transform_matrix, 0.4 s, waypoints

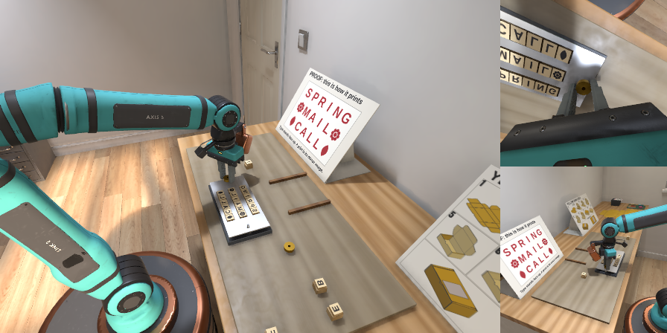R 399 197 878, 0 0 -100, -77 64 1, 26. Camera 424 -503 1419, 6 81 -58, 100 -9 -2
matrix: -0.641 -0.768 -0.004 0.399 -0.768 0.641 0.005 0.197 -0.001 0.006 -1.000 0.878; gripper: 0.026

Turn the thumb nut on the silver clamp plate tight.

matrix: -0.980 0.199 0.001 0.399 0.199 0.980 0.005 0.197 0.000 0.006 -1.000 0.879; gripper: 0.015
